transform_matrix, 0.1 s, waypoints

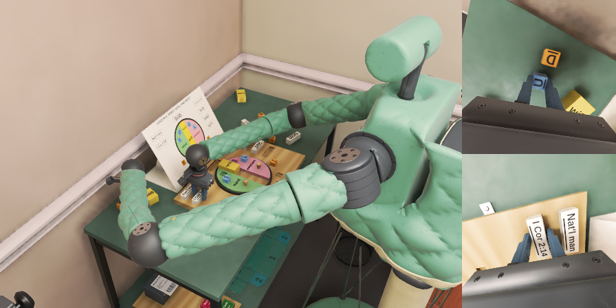R 692 170 38, 0 0 -100, 99 15 0, 32. L 871 381 25, 19 7 -98, 35 -94 0, 24. Base. Camera -178 1064 1236, 49 -61 -62, -79 -62 0
right matrix: -0.147 0.989 0.000 0.692 0.989 0.147 -0.003 0.170 -0.003 -0.001 -1.000 0.038; gripper: 0.032
left matrix: 0.918 0.350 0.188 0.871 0.343 -0.937 0.071 0.381 0.201 -0.001 -0.980 0.025; gripper: 0.024
base: 0.000 0.000 0.000

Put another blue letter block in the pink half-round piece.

right matrix: -0.131 0.991 0.004 0.692 0.991 0.131 0.000 0.169 -0.001 0.004 -1.000 0.054
left matrix: 0.918 0.350 0.188 0.872 0.342 -0.937 0.072 0.381 0.202 -0.001 -0.979 0.042; gripper: 0.000
